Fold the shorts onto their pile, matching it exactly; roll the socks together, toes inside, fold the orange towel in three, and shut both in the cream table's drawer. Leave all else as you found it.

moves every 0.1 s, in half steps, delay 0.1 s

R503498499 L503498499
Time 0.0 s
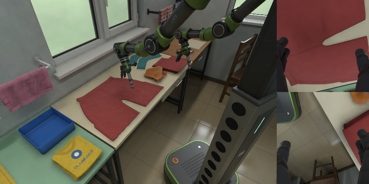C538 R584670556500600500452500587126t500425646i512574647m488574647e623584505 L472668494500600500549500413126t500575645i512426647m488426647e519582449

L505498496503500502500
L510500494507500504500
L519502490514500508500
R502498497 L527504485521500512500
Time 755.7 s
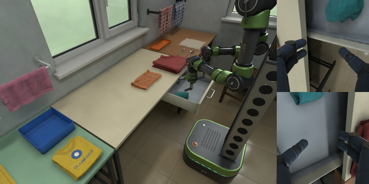C538 R610698554460588526427452549059t500461645i512538647m488538647e706626537 L577697514460588526572548449063t500540646i512460647m488460647e628628433

R472500505t500499500 L501500498503498499500
L501500498
hold
hold
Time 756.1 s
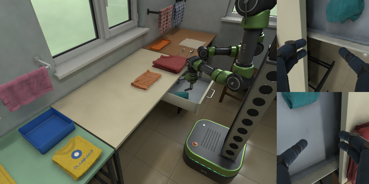C538 R605698554460588526427452549061t500460645i512539647m488539647e699628537 L577697514460587527573548451063t500540646i512460647m488460647e628628433

hold
R501490498e503494499 L503492499e500494500
R500476500e503478499 L503476499e500480500
R500458500e503462499 L503458499e500462500
R503446499e503452499 L500444500e500452500
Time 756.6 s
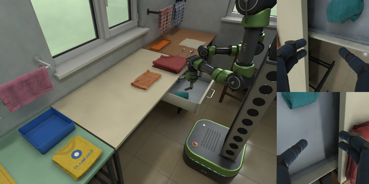C538 R605695554460588526427452549061t500460645i512539647m488539647e699627537 L577694514460588527573548451063t500540646i512460647m488460647e628627433

R503438499e503450499 L500440500e500450500
R503444499e503450499 L501444498e500450500
R500452500e500450500 L501452498e500450500
R500466500e499452502 L501466498e499452502
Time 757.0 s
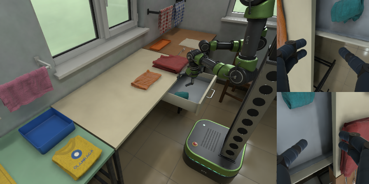C538 R605684554460588526427452549062t500460645i512539647m488539647e700616537 L577683514460587527573548451063t500540646i512460647m488460647e628616433

hold
hold
hold
hold
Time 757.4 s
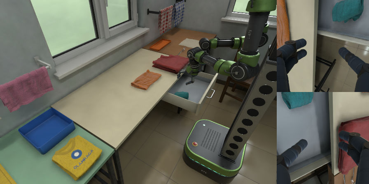C538 R605682555460588526427452549062t500460645i512539647m488539647e699612537 L577681514460587527573548451063t500540646i512460647m488460647e628612433

hold
hold
B503503500
B512510500
B524519500
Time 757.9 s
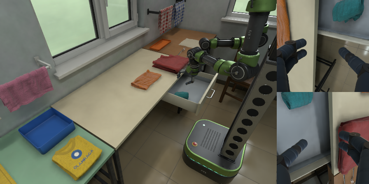C538 R604681554459587526427452549062t500460645i512539647m488539647e697612537 L575681514459587527572549451063t500540646i512460647m488460647e626612433

B535527500
B542533500
R489502498 B546536500
B546536500
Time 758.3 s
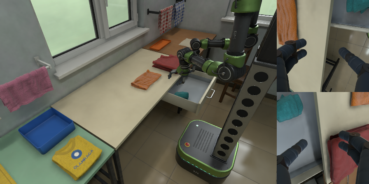C538 R580682552460588526427452548062t500460645i512539647m488539647e674612535 L552681512460587527573548451063t500540646i512460647m488460647e604612431

B542534500
B536529500
B527522500
B517513500
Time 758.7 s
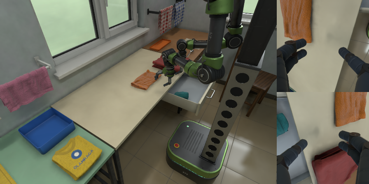C538 R561682550460588527427452549062t500460645i512539647m488539647e658612533 L532681510460588527573548451063t500540646i512460647m488460647e586612429

B507505500
L508496502
hold
hold
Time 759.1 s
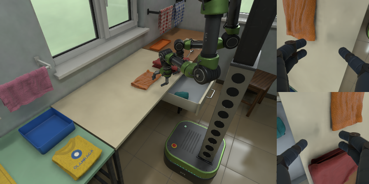C538 R558681550460588526427452549062t500460645i512539647m488539647e652612533 L530681510460587527572549451063t500540646i512460647m488460647e581612429

hold
hold
hold
hold
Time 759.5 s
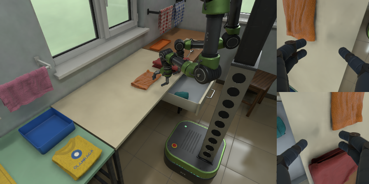C538 R557682550460588526427452549062t500460645i512539647m488539647e652612533 L529681510460588527573548451063t500540646i512460647m488460647e581612429

hold
L503498499
R496502502499500497500 L495502504499500497500
R486504508496500495500t500499500m500501500 L486504508496500495500
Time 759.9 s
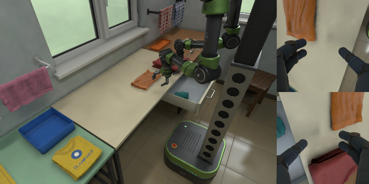C538 R558681550460588526427452549062t500460645i512539647m488539647e652612533 L529681510460588527573548451063t500540646i512460647m488460647e581612429

R475508516493502492500 L475510516493500492500
R468512519491502488500i500501500 L467512521491502488500t500501500
R462516522490502485500 L463516525488502484500
R457518526489502482500t500499500m500501500 L459518527488502481500m500499500
